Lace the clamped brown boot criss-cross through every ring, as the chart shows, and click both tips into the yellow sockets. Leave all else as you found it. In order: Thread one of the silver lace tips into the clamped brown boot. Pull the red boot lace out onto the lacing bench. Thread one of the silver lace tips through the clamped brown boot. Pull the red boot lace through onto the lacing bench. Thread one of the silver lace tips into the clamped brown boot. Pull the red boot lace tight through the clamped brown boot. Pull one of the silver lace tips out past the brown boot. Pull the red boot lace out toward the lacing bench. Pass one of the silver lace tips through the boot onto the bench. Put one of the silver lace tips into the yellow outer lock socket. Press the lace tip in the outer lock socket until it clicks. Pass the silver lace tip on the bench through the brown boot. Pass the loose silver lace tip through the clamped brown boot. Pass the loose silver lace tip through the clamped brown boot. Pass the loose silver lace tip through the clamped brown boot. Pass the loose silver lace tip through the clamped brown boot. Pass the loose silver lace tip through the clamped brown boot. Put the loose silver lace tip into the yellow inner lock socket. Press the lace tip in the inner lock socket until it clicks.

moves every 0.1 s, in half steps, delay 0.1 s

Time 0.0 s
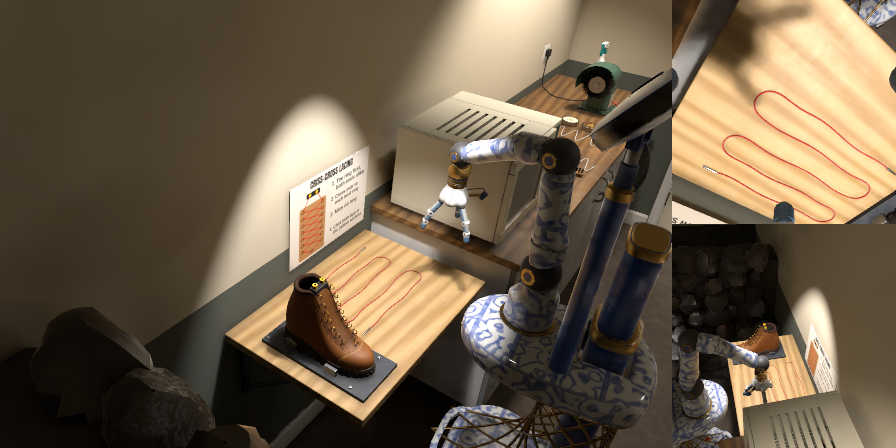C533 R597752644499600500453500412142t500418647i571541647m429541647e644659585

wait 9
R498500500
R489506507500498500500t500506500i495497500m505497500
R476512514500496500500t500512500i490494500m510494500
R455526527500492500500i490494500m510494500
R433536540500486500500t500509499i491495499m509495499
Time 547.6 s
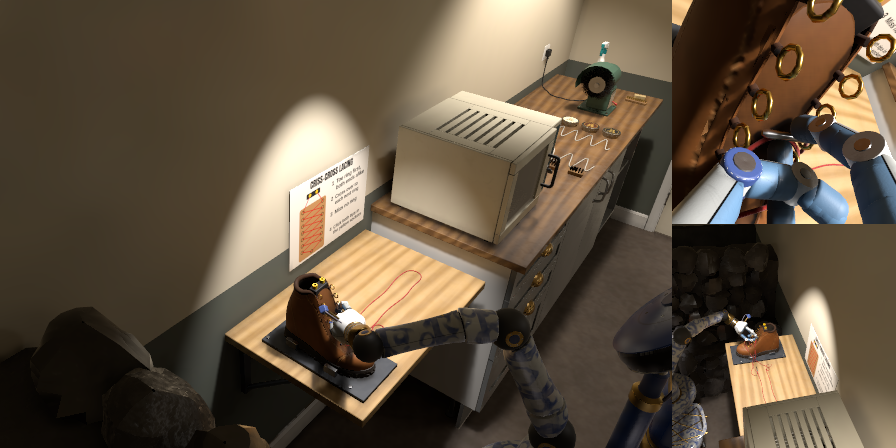C533 R511771553472542586587474542019t500528601i510508648m489503645e608731505

Rt500499498i501498498m498507503
Ri501499499m505505501
Ri501499500m508501500
Rt500500501m507498500
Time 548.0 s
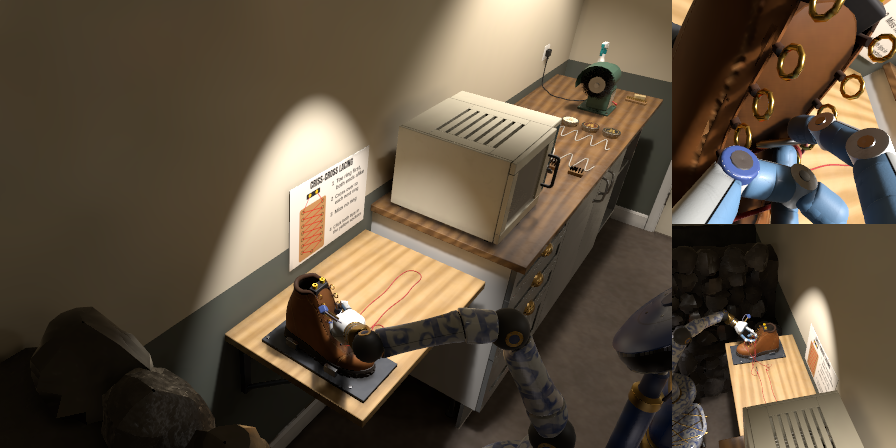C533 R511771553472542586587474542021t500527598i510506646m487509648e608731505

Ri501499501m506495499
Rt500501502i502499502m504495498
Rm502494497
Ri501500502m498495498
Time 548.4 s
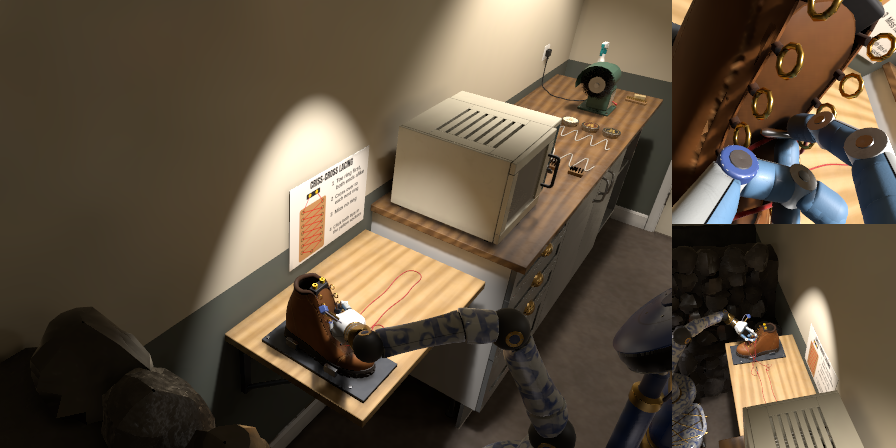C533 R511771553472542586587474542017t500528600i510505647m492507647e608731505

Rt500500498i501501501m495496498
Rt500499498i504503501m493500500
Ri505504500m494503500
Rm495508502
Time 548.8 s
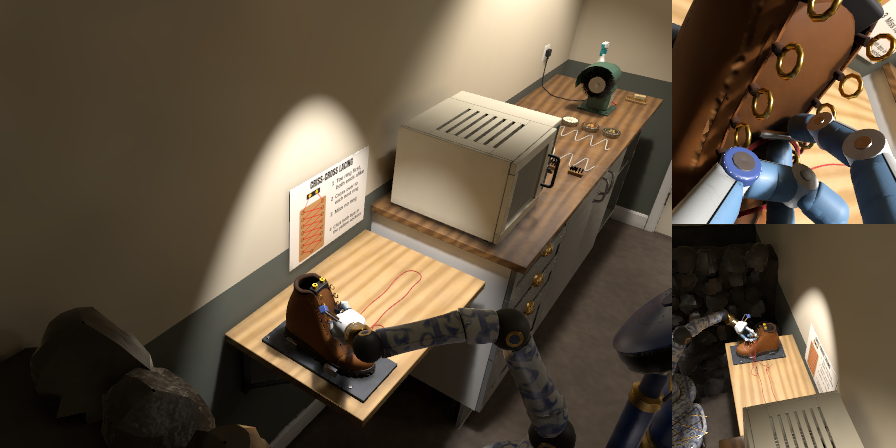C533 R511771553472542586587474542019t500528599i511506648m488503645e608731505

Ri503502499m497510503
Ri499499499m500508503
Rt500501501i498498499m503500500
Rt500501502m506496500
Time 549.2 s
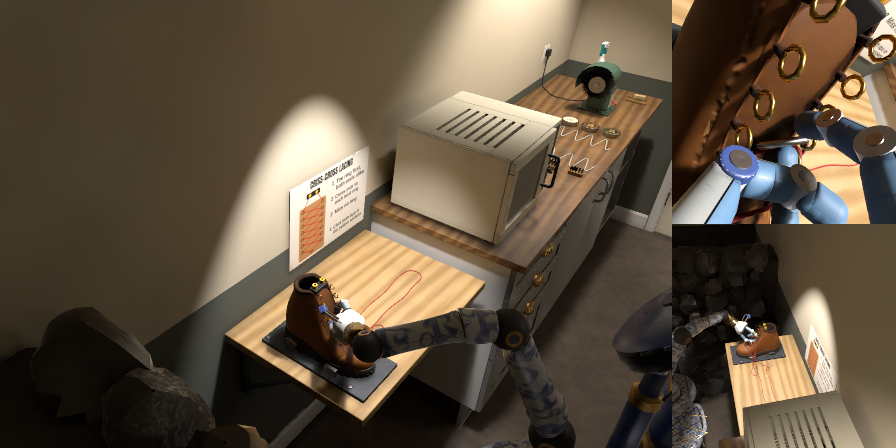C533 R511771553472542586587474542025t500527599i514508647m485510648e608731505

Rt500501502i498499500m506495499
Rt500501502m506494498
Rt500500502m503495498
Rm501496497
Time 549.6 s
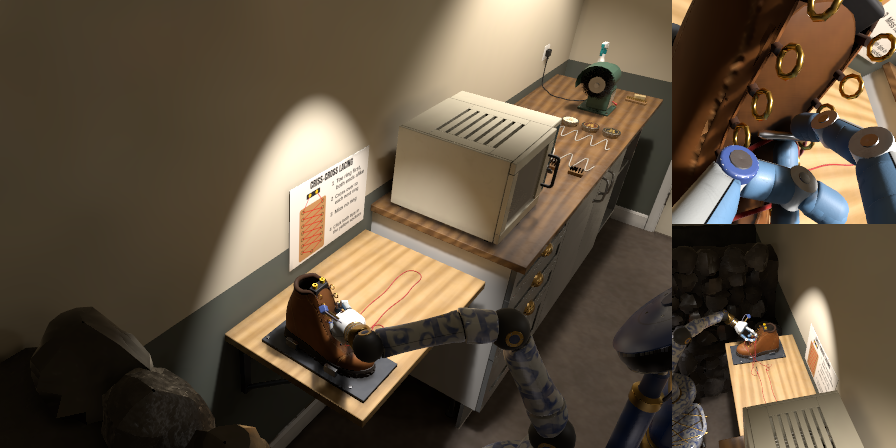C533 R511771553472542586587474542020t500528601i512507647m491507647e608731505

Rt500500501m497497498
Rt500500498m494499499
Rm492502501
Rm492506503
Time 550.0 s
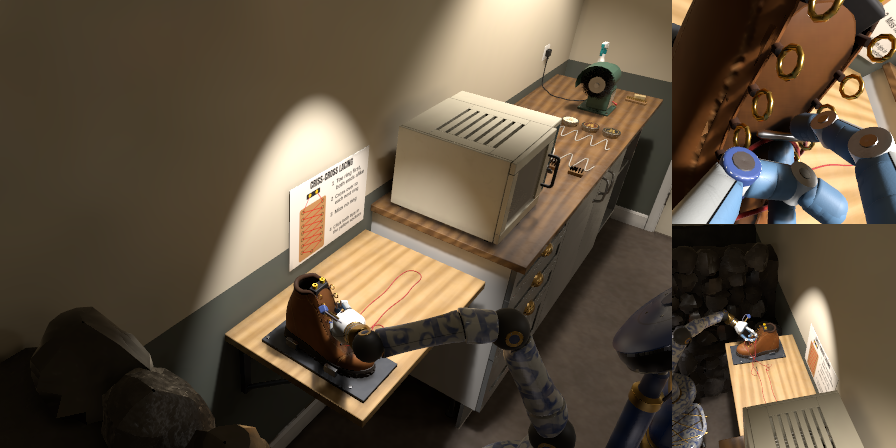C533 R511771553472542586587474542020t500528601i512507647m488504644e608731505

R500500502m495507504
R503500503m501504502
R505502503t500500501m504500500e504496489
Rm508498499e505494485
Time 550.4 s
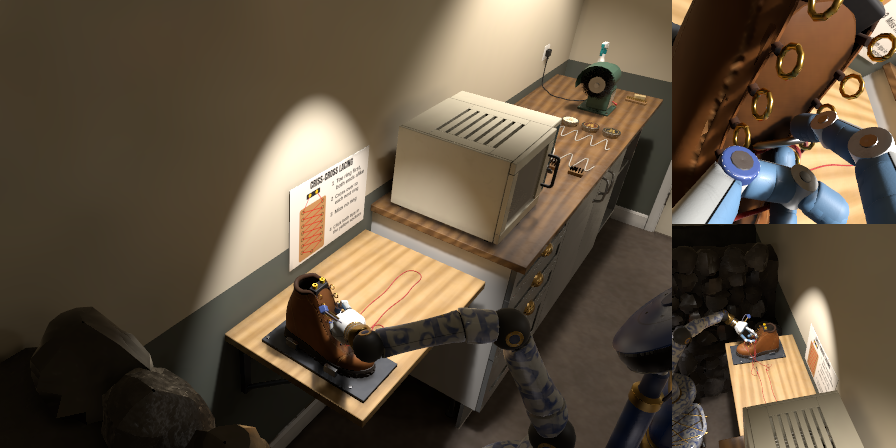C533 R511771553472543586587474542024t500528600i512507647m484508647e609731505

R503500503t500500502m508498499
Rm508499499
Rm507499498
Rm504500499
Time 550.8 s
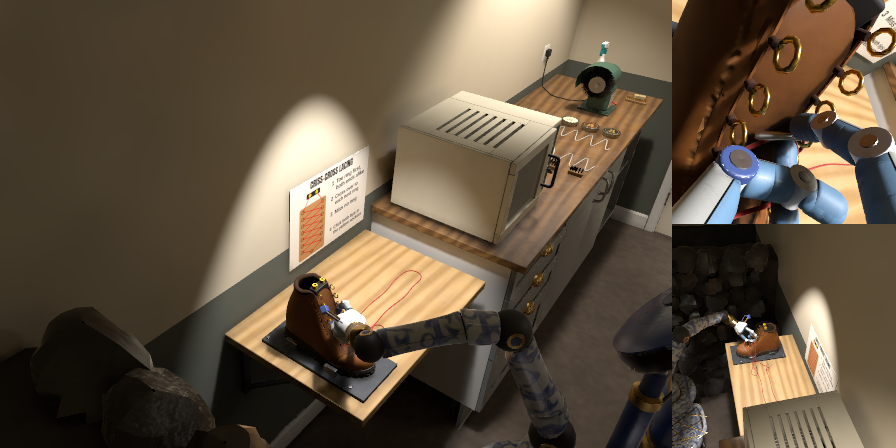C533 R511771553472542586587474542019t500528602i512507647m491506647e609730503

Rt500500499m501501499
Rt500500498i496498500m499500499
Ri494498500m497500499
Rm496500500
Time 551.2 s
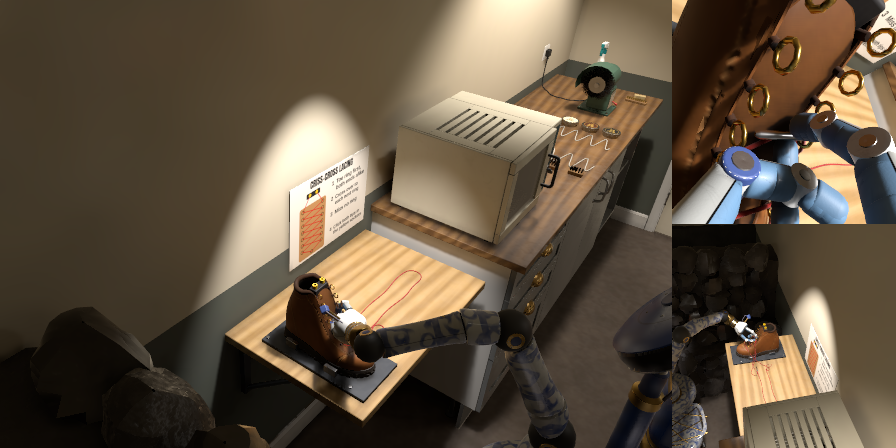C533 R511771553472542586587474542019t500528601i511506647m491506646e609730503

Rt500500501i494498500m497500501
Ri493497499m499500502
Ri493497497m501500501
Rt500499498i495497496m504500501
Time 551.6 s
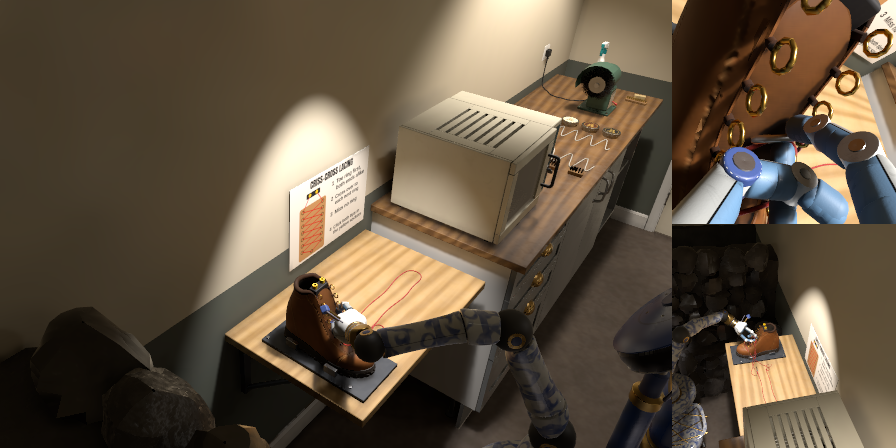C533 R512771553472542586587474542018t500528602i508505648m488506647e609730503

Ri500499498m505500500
R499502502t500499498i503501499m507501500
Ri503502499m507501498
Ri502502499m507502497
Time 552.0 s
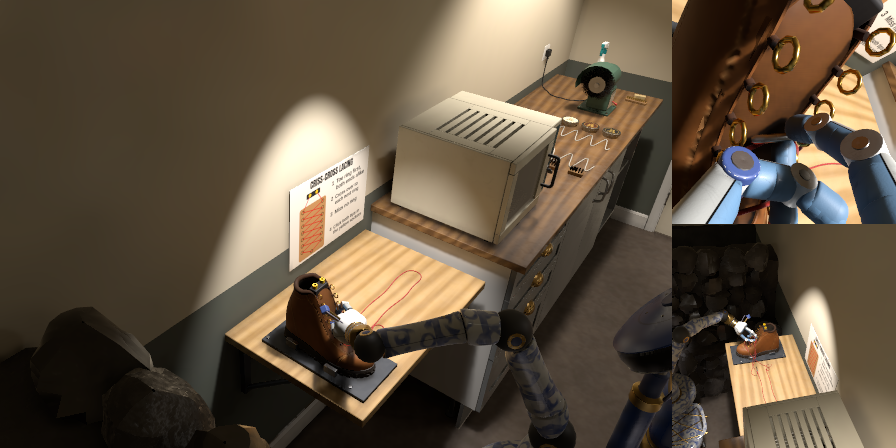C533 R512771553472542586587474542017t500527599i510505647m491506648e609730503

Ri500502499m502502498
Rt500500501i496500499m499503499
Ri494498500m499501499
Rt500501502i494498500m500499499
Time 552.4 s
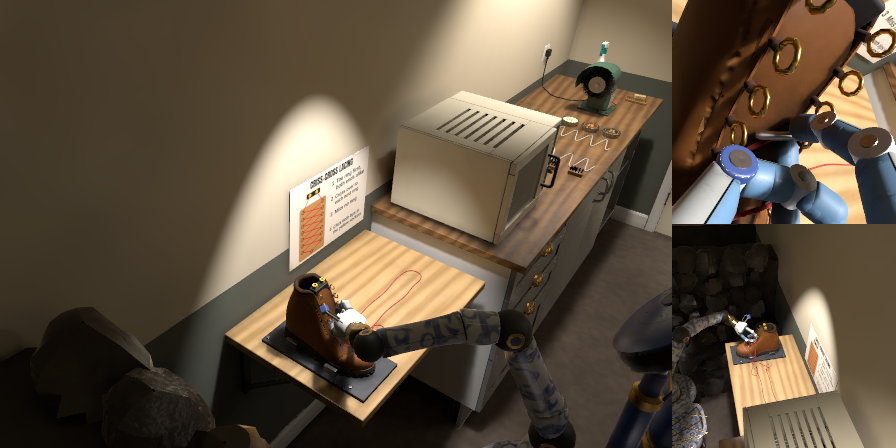C533 R511771553472543586587474542018t500527600i511507646m491507646e609730503

Ri494498500m501498500
Rt500500498i495497500m502497500
Ri494496499m505496500
Ri493496498
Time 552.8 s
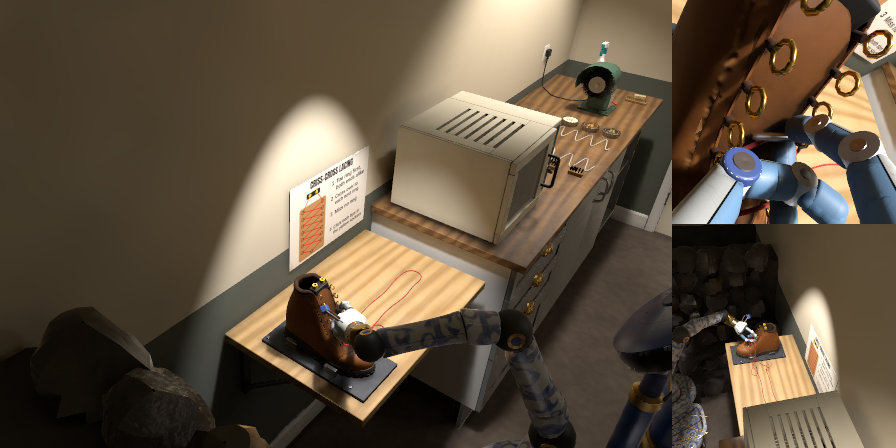C533 R512771553472542586587474542017t500528600i508505648m490505647e609730503

hold
hold
Rt500500501i501501499m502502498
Ri504503500m501504499
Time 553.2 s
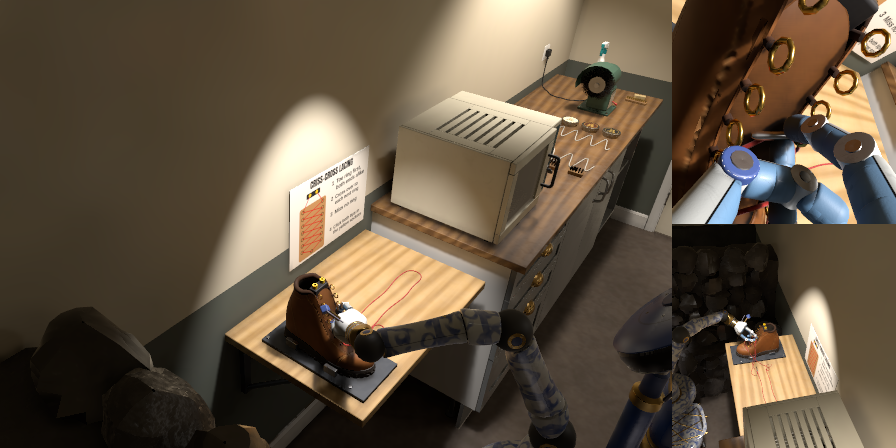C533 R512771553472542586587474541015t500527598i508504649m490504648e609730503

Rt500500502i505504500m500505499
Rt500501502i503503499m501504498
Ri500500498m502503498
Rt500500499i496498498m503501499
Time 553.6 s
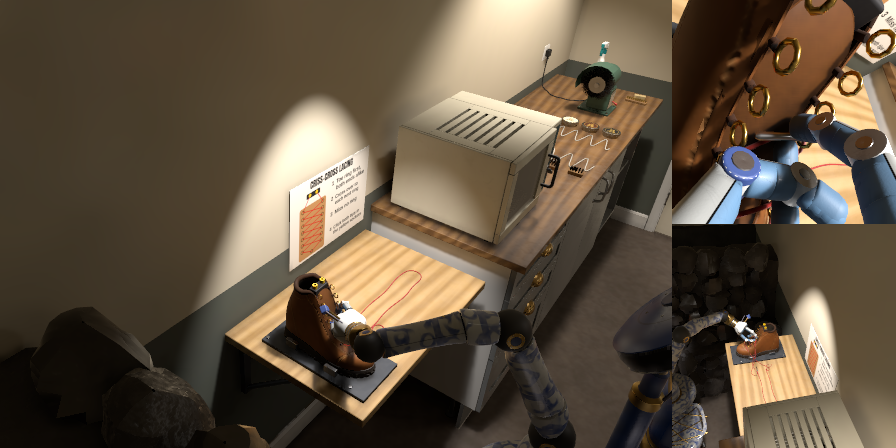C533 R511771553472542586587474542019t500528601i511507647m491507646e609730503

Rt500499498i492495497m503499500
Ri495496500m505496500
R500500500i495496500m504495500
R498500499i495496500m504495500
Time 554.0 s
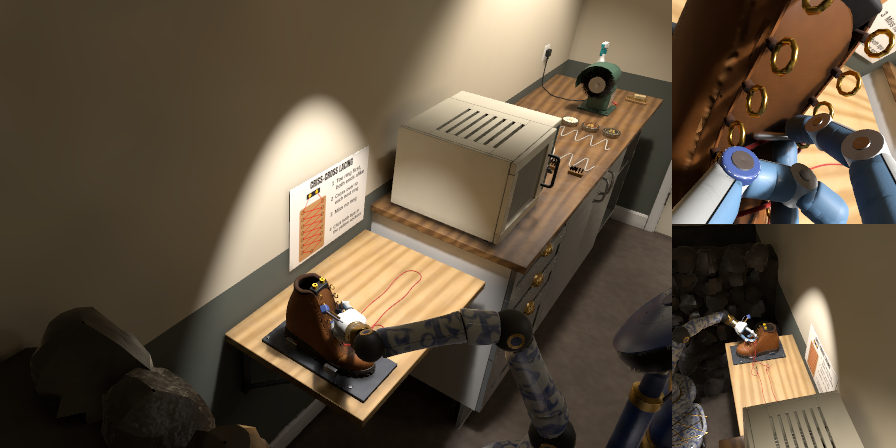C533 R512771553472542586587474542016t500527599i509505647m491505647e609730503

R498500499i493496498
Rt500500501i492497497m505497498
Ri492497495m506498496
R496502501t500501502i495500497m504501498
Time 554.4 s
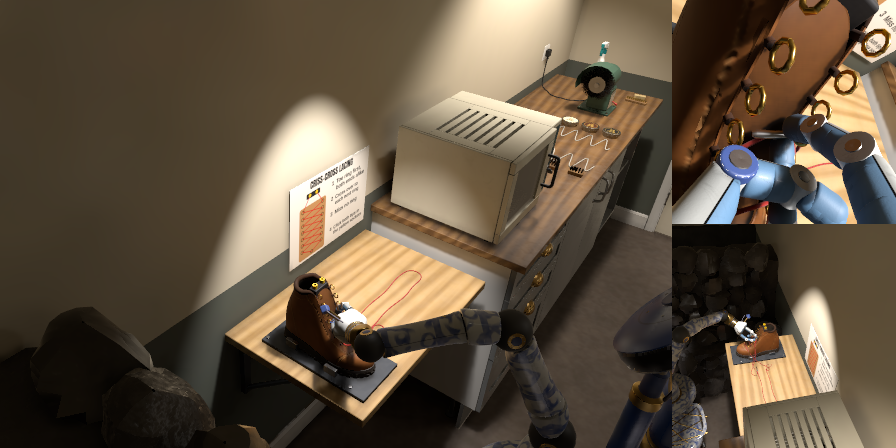C533 R512771553472542586587474541015t500527599i508503648m491504648e609730503

hold
hold
R500500500
R500498500
R500498498
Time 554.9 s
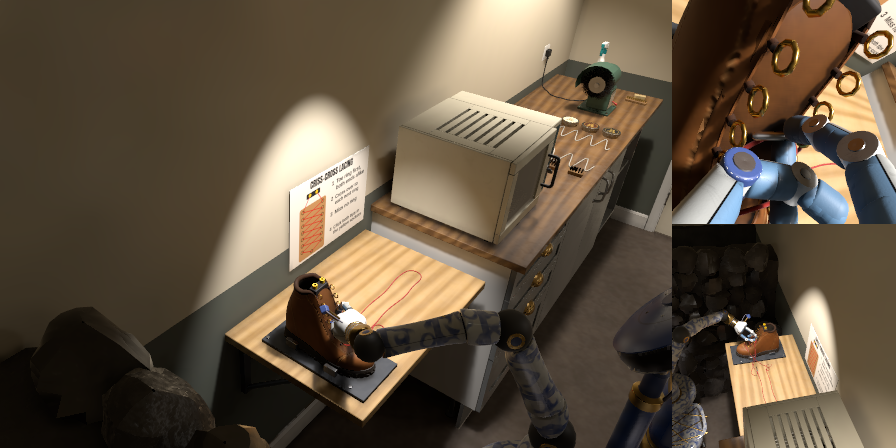C533 R511771553472542586587474542016t500528601i508504647m490505648e609730503

R500498498t500499499i499500499m501500499
R501496498i499500498m502500498
Ri498500498
Ri497499497m503501497
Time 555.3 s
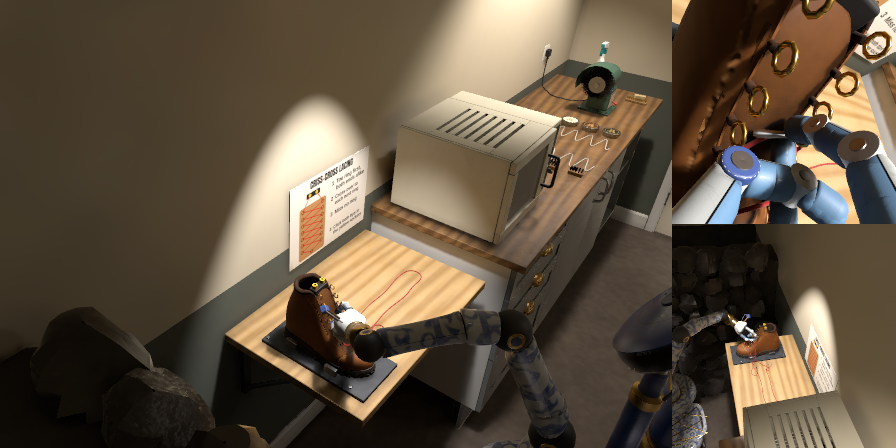C533 R511770553472542586587474542016t500528600i508504647m490505647e609730503

Rt500501501i496499497m504501497
Ri495499498m505500498
hold
hold
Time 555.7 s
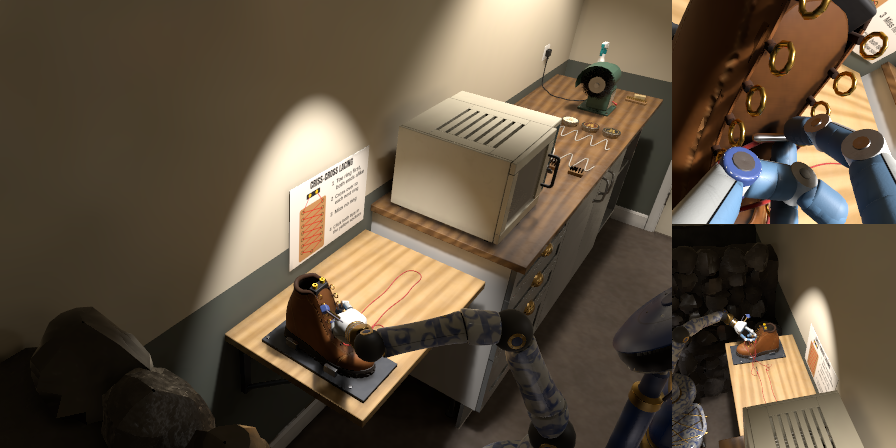C533 R512770552472542586587474542016t500528601i508504646m491506646e609730503

R501498496
R502496491
R506492488
R507488488
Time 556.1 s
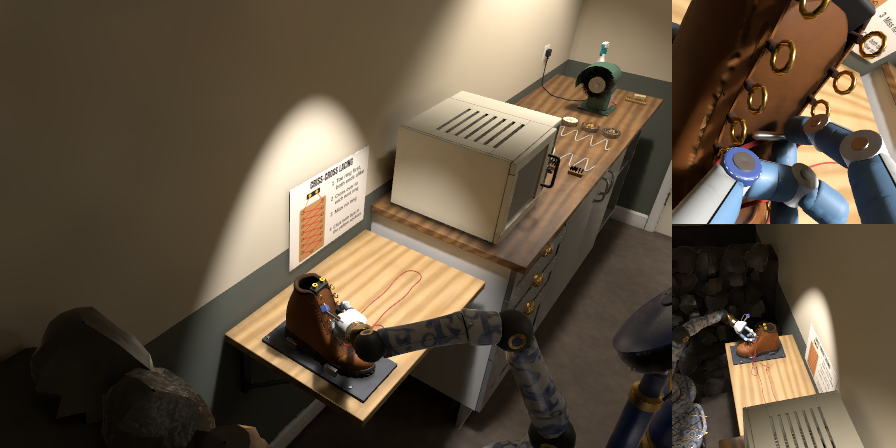C533 R512770552472542586587474542016t500529601i508504646m491505646e610730502

R507486486
R507486486
R507486486
R505488486
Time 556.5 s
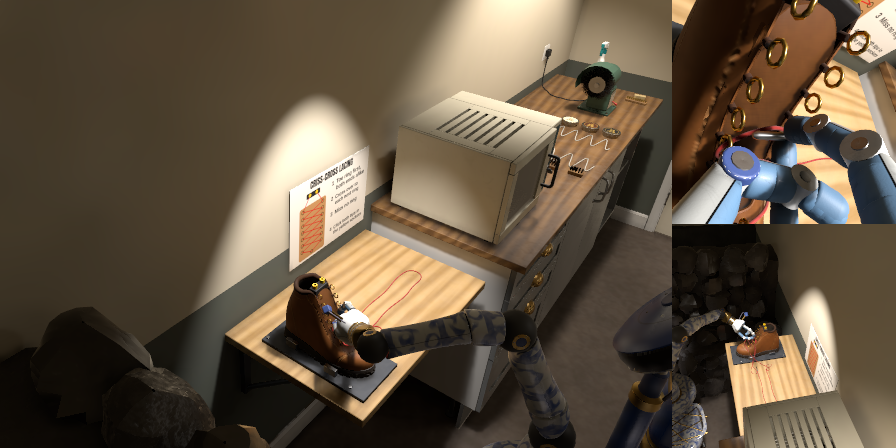C533 R513767549471542586587474542016t500528601i508504646m491505646e611729501

R502494491
hold
hold
R496502501500498500500
R492502502496496501500
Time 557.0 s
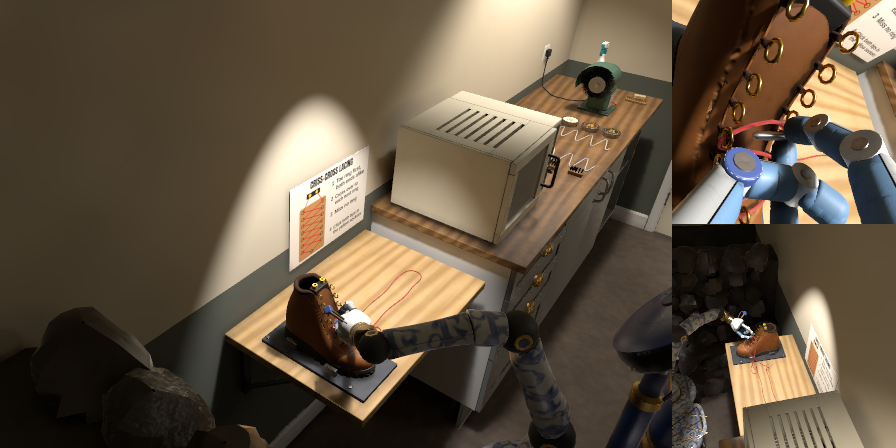C533 R514766547472542586587474542016t500529601i508504646m491505646e612728500

R486498495487492507500
R484490485478488511500
R484484477473484515500
R483482473471482517500
